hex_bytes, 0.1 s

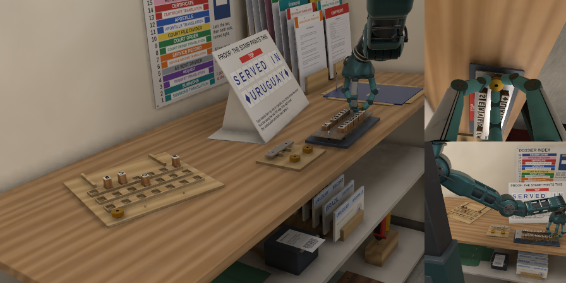R 413 470 1534, 0 100 0, 55 1 -84, 22, tips 0 -17 152, 18 10 152, -17 10 152. Base. Camera 519, -3 34 94, 100 8 0

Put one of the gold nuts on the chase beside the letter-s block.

8008028067FF8028C7F39800800800800800800800800800800800800
